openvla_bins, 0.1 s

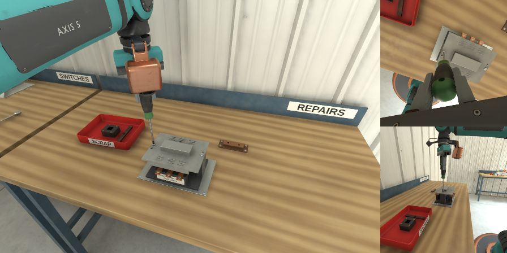R -122 -84 543, 2 81 59, 95 -20 23, 31. Base. Camera 515, -2 -81 -59

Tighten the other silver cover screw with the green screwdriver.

128 124 126 128 128 128 0 128 128 128
